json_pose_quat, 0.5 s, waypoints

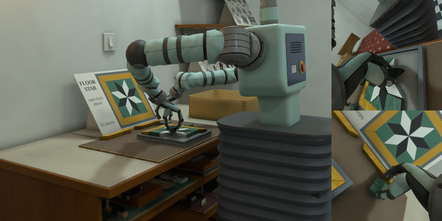R 577 -168 51, -1 0 -100, 99 15 -1, 42, tips 12 12 105, 20 67 105, 5 67 105. L 401 41 66, 1 0 -100, 71 71 1, 27, tips 13 -19 104, 20 -58 105, 6 -58 105. Base. Camera -441 1390 423, 54 -83 -18, -84 -54 0
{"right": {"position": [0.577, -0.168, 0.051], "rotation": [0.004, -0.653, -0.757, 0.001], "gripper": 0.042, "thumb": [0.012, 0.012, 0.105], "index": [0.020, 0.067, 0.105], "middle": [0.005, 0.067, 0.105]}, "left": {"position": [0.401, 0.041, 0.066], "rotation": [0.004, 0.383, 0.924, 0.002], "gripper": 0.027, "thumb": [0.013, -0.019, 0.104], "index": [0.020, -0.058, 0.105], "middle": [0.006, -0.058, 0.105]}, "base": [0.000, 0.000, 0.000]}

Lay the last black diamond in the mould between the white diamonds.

{"right": {"gripper": 0.043, "thumb": [0.013, 0.012, 0.105]}, "left": {"position": [0.401, 0.042, 0.062], "rotation": [0.003, 0.391, 0.920, 0.002], "gripper": 0.012, "thumb": [0.014, -0.029, 0.102], "index": [0.019, -0.054, 0.104], "middle": [0.005, -0.053, 0.104]}}
